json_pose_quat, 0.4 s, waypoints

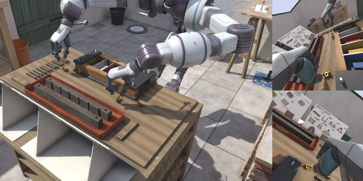R 839 -267 919, 8 1 -100, 100 1 8, 11, tips 21 36 153, 23 80 155, 9 54 93. L 881 155 900, 5 -7 -100, -50 86 -8, 11, tips 22 -36 153, 23 -80 155, 9 -55 93. Base. Camera 1564 713 1571, -67 -44 -60, -58 81 4
{"right": {"position": [0.839, -0.267, 0.919], "rotation": [0.027, 0.702, 0.711, 0.030], "gripper": 0.011, "thumb": [0.021, 0.036, 0.153], "index": [0.023, 0.080, 0.155], "middle": [0.009, 0.054, 0.093]}, "left": {"position": [0.881, 0.155, 0.900], "rotation": [0.013, -0.261, 0.964, -0.038], "gripper": 0.011, "thumb": [0.022, -0.036, 0.153], "index": [0.023, -0.080, 0.155], "middle": [0.009, -0.055, 0.093]}, "base": [0.000, 0.000, 0.000]}

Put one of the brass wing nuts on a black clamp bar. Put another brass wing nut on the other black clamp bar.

{"right": {"position": [0.842, -0.269, 0.886], "rotation": [0.029, 0.703, 0.710, 0.030], "gripper": 0.012, "thumb": [0.021, 0.035, 0.153], "index": [0.022, 0.081, 0.155], "middle": [0.008, 0.054, 0.093]}, "left": {"position": [0.881, 0.154, 0.888], "rotation": [0.014, -0.261, 0.964, -0.039], "thumb": [0.022, -0.035, 0.153], "index": [0.023, -0.082, 0.155], "middle": [0.008, -0.054, 0.093]}, "base": [0.000, 0.000, -0.001]}
